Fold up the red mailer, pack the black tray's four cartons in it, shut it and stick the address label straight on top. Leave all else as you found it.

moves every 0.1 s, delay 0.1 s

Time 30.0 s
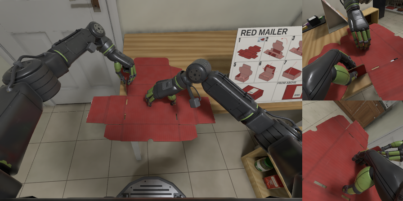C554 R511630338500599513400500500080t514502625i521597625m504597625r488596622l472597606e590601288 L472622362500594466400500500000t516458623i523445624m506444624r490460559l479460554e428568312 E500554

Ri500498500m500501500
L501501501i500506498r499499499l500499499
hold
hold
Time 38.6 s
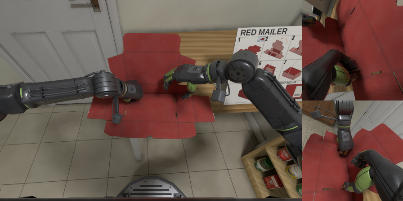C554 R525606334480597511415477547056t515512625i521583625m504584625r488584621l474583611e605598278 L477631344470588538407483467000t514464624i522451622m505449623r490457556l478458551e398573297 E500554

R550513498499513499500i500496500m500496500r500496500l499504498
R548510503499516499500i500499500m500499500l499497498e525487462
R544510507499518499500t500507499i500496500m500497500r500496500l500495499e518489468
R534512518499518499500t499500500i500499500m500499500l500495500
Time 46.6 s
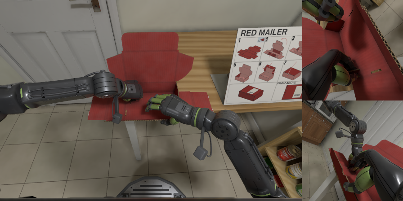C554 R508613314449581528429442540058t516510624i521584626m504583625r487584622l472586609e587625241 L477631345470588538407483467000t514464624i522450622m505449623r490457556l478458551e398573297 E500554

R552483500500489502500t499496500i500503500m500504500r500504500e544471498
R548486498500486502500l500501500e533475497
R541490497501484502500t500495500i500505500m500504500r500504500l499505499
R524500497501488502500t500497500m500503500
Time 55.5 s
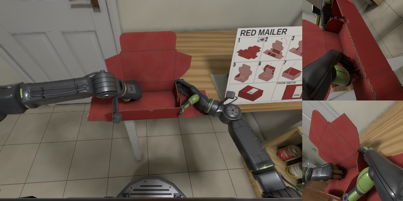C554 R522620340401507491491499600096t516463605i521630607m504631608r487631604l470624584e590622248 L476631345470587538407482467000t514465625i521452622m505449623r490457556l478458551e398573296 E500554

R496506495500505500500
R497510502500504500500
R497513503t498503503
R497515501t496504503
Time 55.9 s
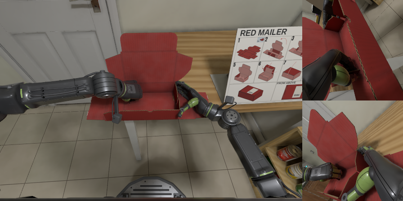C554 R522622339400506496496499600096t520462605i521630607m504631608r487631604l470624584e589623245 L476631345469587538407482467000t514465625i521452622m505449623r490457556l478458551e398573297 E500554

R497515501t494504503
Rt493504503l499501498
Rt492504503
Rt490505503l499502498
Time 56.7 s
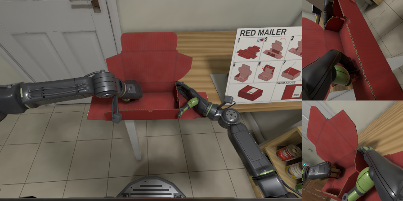C554 R522623340401509496495499600096t518463606i521630607m504631608r487631604l470625584e590623246 L476631345469587538407482467001t513466625i521451623m505449623r490457556l478458551e398573297 E500554

Rt489505503l498502497 L499501500t501504499i500494500m500494500
Rt488505503 Lt502507499i501485502m500489501r500502504l501502503
Ri500498501 Lt502505500i502481503m501490502l501503504
Rt489505503l498502497 Li503480504m501492502r500502507l500501503
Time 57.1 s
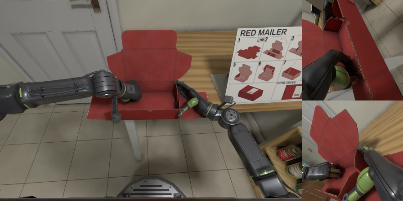C554 R522623340401509496496499600096t516463606i521632606m504631608r487631604l470625583e590622245 L476631345469588537407481467014t514472624i521445622m505440623r490458558l478459553e398573297 E500554

Ri500497502 L499501502500500499500t500502500i503479503m501494501r500500504l500501502
Rt490505503l498502497 L498496501502503493500t500501500i503479504r500500504l500500502
L497491500505506487500t500503500i503478503m500496501
Ri500496503l498502496 L495488498506507484500i502486501m500497500r500500502l500500502
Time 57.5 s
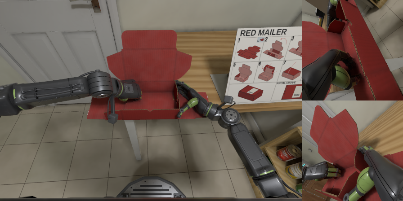C554 R522623340401510496496499600096t513464606i521631606m504631608r487631604l470625583e590622245 L476629344477589540405489470031t515474624i524423626m507432625r490459564l478460556e395572295 E500554

Rt494505503 L495486497507507483500t500504500i499503500m500496500r500500502
L495486497507506483500i498510500l500500502
Rt495505503 L496486496506506484500t500504500i499508499m500495500r500501501
Rt496505503i501496503 L496485495500506485500m500497500l501500501e484484484
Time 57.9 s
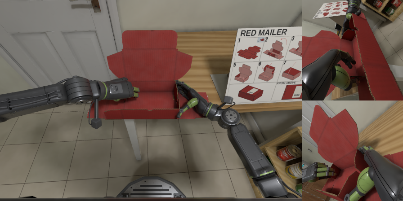C554 R522623340401510497497498600096t512464606i521631606m504631608r487631604l470626583e590623245 L475623342503586550403516479037t515478624i524424626m507428625r490459566l478460558e384572283 E500554

L496484494494506486500t500505500i500498500m500495500l501500501e488473492
Rt496505503i500495503 L497485494491505488500e491470496
R499512500t497505503l497502496 L497487493491503490500l500501501e493478495
Ri500495503 L497487491490503491500t500504500i500496500m500497500e493494490
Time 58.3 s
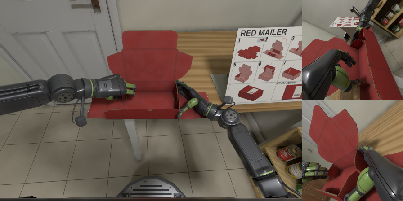C554 R522623340401510497497498600096t513464606i521630607m504631608r487631604l470626583e590623245 L474616339524587543407533485045t515483624i524423626m507423625r490460566l479460559e379563278 E500554

Ri500496503l497502496 L498485487488504489500e493512484
Rt498505503l497502495 L496484482488505488500t500505500i500495500m500495500
Rl497503495 L491487476491503488500
Rt499505504 L488490472494501489500t501505500i500495500m500495500
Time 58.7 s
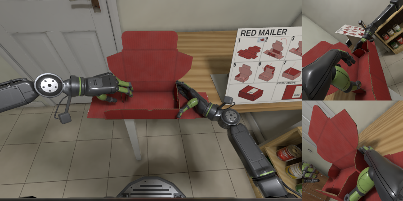C554 R522623340401510497497498600096t513463605i521629607m504631608r487631604l469626582e590623245 L472609331540587527413546483054t514488624i524418626m507418625r490460566l478461560e375564271 E500554

Rl497503495 L488494474494501489500
Rt499505504l497503495 L490496480494501490500t500505500i500495500m500495500
Rt499504503i501497503l497503495 L494496487495500490500t500504500
Rl497503495 L497499493496500491500t500505500i500495500m500495500
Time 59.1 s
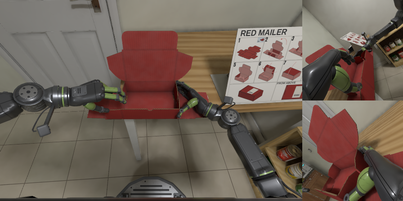C554 R522623340401510497497498600096t514464606i521630607m504631608r487631604l469626581e590623245 L467606320554582520421557479064t515493624i524413626m507413625r490460566l478461560e370565258 E500554

Rt500504503l497503495 L500510498497500495500t500504500
L502519501t500505500i500495500m500495500e503515499
L504522503499499500500e504519499
Rl497502496 L504521507t500503500i500497500m500497500e505518502
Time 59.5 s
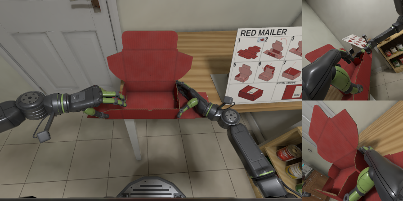C554 R522623340401510497497498600096t514464606i521630607m504631608r487631604l469627580e590623245 L467611318559579518425561477076t515498625i524407626m507408625r490460566l478461560e370569255 E500554

Ri500495503 L504517516500502502500t500502500
Rt500504503 L505514525499507504500
L510512529498511506500
L517511529498513509500
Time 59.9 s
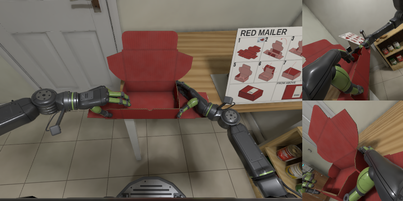C554 R522623340401510497497498600096t514464606i521630607m504631608r487631604l469627580e590623245 L469619325557581513421558481080t516501624i524405626m507406625r490460566l478461560e374577261 E500554

Rt500504503 L528508524499512511500
Rl497501497 L538505517499510511500e527499545
Rt501504503l497501497 L541503505499508509500t498499500e524496537
L539502494500505507500t498498500e519495526
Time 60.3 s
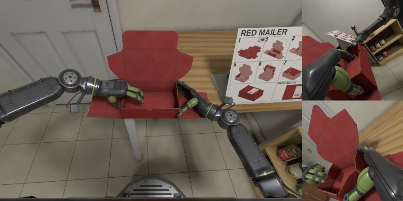C554 R522623340401510498497497600096t515464606i521630607m504631608r487631604l469627580e590623245 L482622333545589503411545495082t516503624i524405626m507406625r490460566l478461560e385579280 E500554

L532501484500502504500t499497500e510495514
L523500480t500496500e503495506
L511500487e499497501
L500499499t501498501e499500499
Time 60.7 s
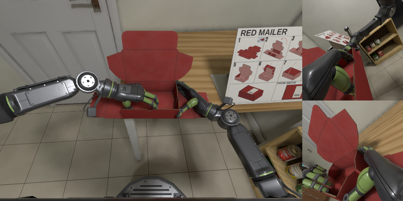C554 R522623340401510497497497600096t515463605i521630607m504631608r487631604l469627581e590623244 L493622326541591501409541498080t512501624i523406626m507406625r490460566l478461560e391577288 E500554

L488500513500500499500t503498501
Ri501496503 L475500523500498497500i501499499
L463497520500495493500t503499500
L459493511501492491500t501501500
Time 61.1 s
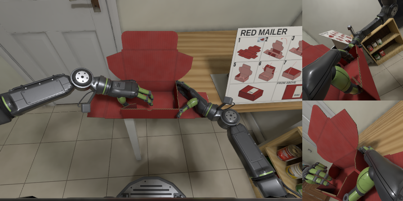C554 R522623340401510497497497600096t515463606i521629607m504631608r487631604l469627581e590623245 L486622332544590502410544496078t514499625i524406625m507406625r490460566l478461560e389578286 E500554

L461484503501489490500
Ri500497502 L468477499501489491500
L483485499500493495500
Rt500504504 L496496501
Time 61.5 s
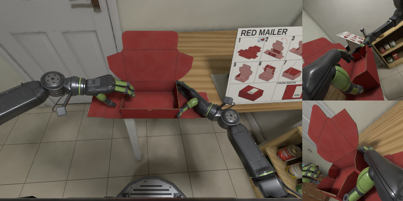C554 R522623340401510497497497600096t515463606i521630607m504631608r487631604l469627581e590623245 L471614333554583511418556484080t515501625i524405625m507406625r490460566l478461560e379578271 E500554

hold
hold
hold
L498501499500499500500i500501501m499501500
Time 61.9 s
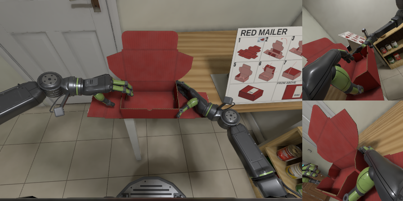C554 R522623340401510497497497600096t515464607i521630607m504631608r487631604l469627581e590623245 L471614333555583511419556483080t515501625i524405625m507406625r490460566l478461560e378578270 E500554

L486504487502494497500t500499500e487494475
Rt499504502 L473507475504489493500t500498500i500503500m500502500e479490453
L474507476504489493500t500496500i499503500m500502500e482489456
L483506485502492496500t500499500i500501500m500501500e490491472
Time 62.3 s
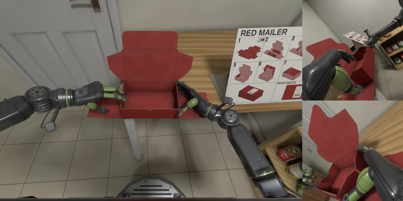C554 R522623340401510498497497600096t515464606i521630607m504631608r487631604l469627581e590623245 L463616326558579521425562477076t516499625i524408625m506407625r490460566l478461560e373575259 E500554

L490505491502494497500
L491505492502495497500
Rt500504503 L491505491501495497500
L491505491501495497500i500499500
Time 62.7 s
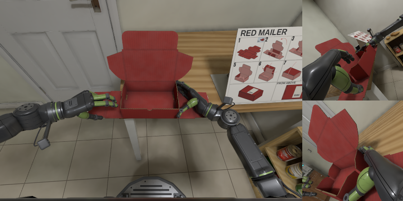C554 R522623340401510497497497600096t515464606i521630607m504631608r487631604l469627580e590623245 L458618321560575529430566472075t515498625i524408626m506408625r490460566l478461560e370573249 E500554

Rl497501497 L491507491502494496500t500495500i499502500m500503500r500500499l500500499
Ri501496503l497501497 L490509490502493496500t500499500i500502500m500501500r500499500l501500500
L489510490502492496500t500494500i500503500m500504500r500500499l501500499
L489510490502492496500t499500500i500501500m500501500r500500501l500500501
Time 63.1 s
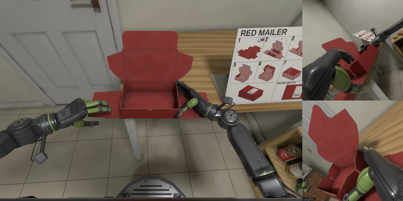C554 R522623340401510497497497600096t515464606i521630607m504631608r487631604l469627581e590623245 L454621316561570537437571468071t516496625i524409626m506409625r490460566l479461559e371578236 E500554

L489513489503490495500e518527456
L488518486504486493500t500501500i500501500m500501500e532539445
L489522486505484492500t500496500m500502500r500500499l500500499e545544442
L494524489505484491500t500500499m500501500r500500499e555544449
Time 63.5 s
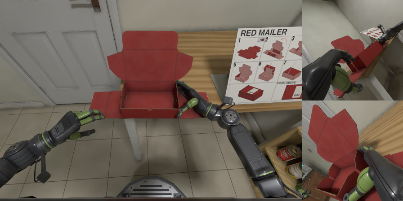C554 R522623340401510497497497600096t515464606i521630607m504631608r487631604l469627581e590623245 L448627310559562551451578462069t515495625i524411626m506411625r490460567l478461560e380590217 E500554

L499524495506484491500t500495500i500502500m500503500e564543461
L503524499508485492500t500499500i500501500m500501500l501500500e571541471
L507525501509486492500t500497500i500504500m500503500e576539483
L509528503510487492500t500497500i500501500e575533495
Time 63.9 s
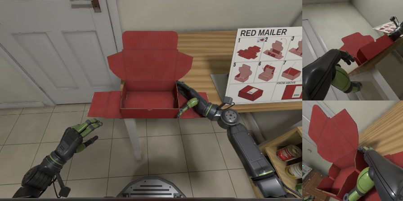C554 R522623340401510497497497600096t515464606i521630607m504631608r487631604l469627581e590623245 L447637308552548571470588462063t515491624i524412626m506414625r490460566l479461559e407609199 E500554

L509529506509488494500t501487499i500506500m500507499r500500499l500499499
Rt500503503i500496503 L509528509508489495500t500496500i500504500m500505500r500500501l500500501
L507521515505492496500i500504500r500500501l500500501
L505511523503495498500t499500500i500501500
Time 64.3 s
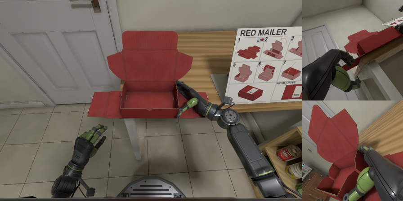C554 R522623340401510497497497600096t515464606i521630607m504631608r487631604l469627581e589623245 L451648311542533584485594471050t516484624i524418626m506420625r490460566l479461559e434621201 E500554

L503504529t500501500i500501500m500501500
L502500531t500498500i500502500m500502500e497509522
L502493523499500500500t500499500i500501500m500501500e495504512
Rt500503502 L502485510t500495500i500503500m500502500r500500499e496499499
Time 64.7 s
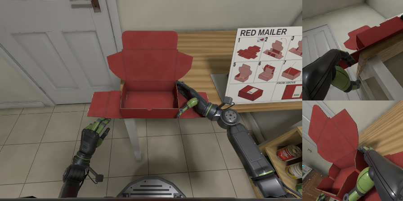C554 R522623340401510498497497600096t515464606i521630607m504631608r487631604l469627581e589623245 L452649323540531586487595473048t515484624i524419626m506421625r490460566l479461560e438626211 E500554

L501476503498503501500t501485498i499508499m500507499r500500497l500500498e486495492
L499470502496507502500t502475495i499513498m500512497e470492492
L500470503494512503500i499512498m500510497r500500497l501500497e462491497
Rl497501497 L503473504493516504500t499511502i501498501m500495502r500500502l500500501e459491505
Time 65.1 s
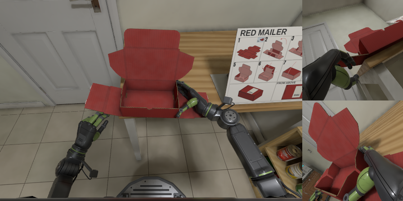C554 R522623340401510498498497600096t515464606i521631606m504631608r487631604l469627581e589623245 L452639324546535582483594470018t517465621i523430624m506433623r490460564l479461558e431625210 E500554

Ri501493504l497501497 L503479505493517505500m500489504r500500502
Ri501492505l497501497 L503484505494517505500t498514503i501496501
Rl497501497 L505487506495518505500t499505501i500499500m500492502r500500501
Rl497501497 L506488507496519505500
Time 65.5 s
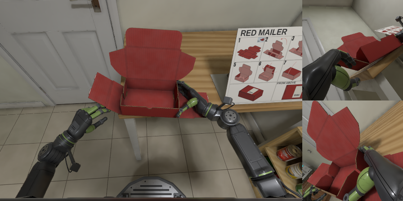C554 R522623340401510498498497600096t515464606i521630606m504631608r487631604l469627580e590623245 L454631325562546564468589467036t515478624i524427625m506426626r490460565l478461559e412620215 E500554

Rl497501497 L506490509496518504500t500501500i500499500
Ri501494505 L507491511497518504500m500502499
L507492512498519504500m500504499e479488541
L508493514498519504500i500498501m500504499
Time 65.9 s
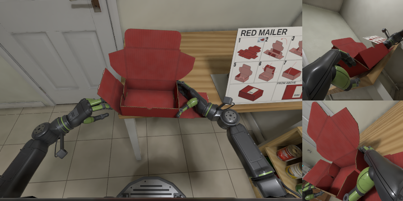C554 R522623340401510498498497600096t515464606i521630607m504631608r487631604l469627580e590623245 L457627327574552543454585474038t515479624i523429625m506424626r490460566l478461559e398615230 E500554

L509494515498518504500i500497500
L510495515498518504500t500501500i500496501m500500499
L510496515499518504500i501495500
L509496515499519504500t500502500i501494500m500498500
